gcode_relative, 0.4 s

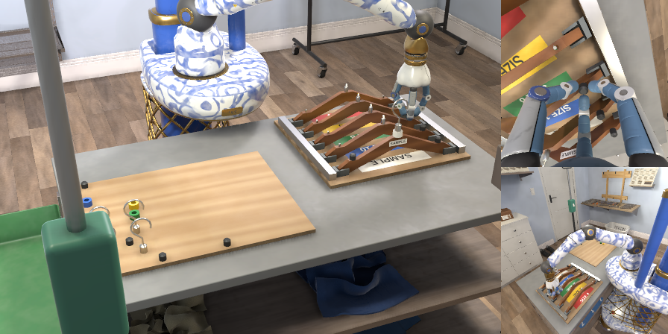R 380 499 67, -1 2 -100, 86 50 0, 19, tips 0 -19 146, 15 7 146, -14 7 146. Base. Camera 1868 -476 921, -82 28 -51, 34 94 -2

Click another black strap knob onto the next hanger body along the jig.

G91 G1 X0.7 Y-22.0 Z36.2 A0.0 B0.0 C-1.3 S39.0
M100 (thumb) 0.0 -5.2 0.0
M100 (index) 5.9 4.4 -0.1
M100 (middle) -5.0 3.5 0.0
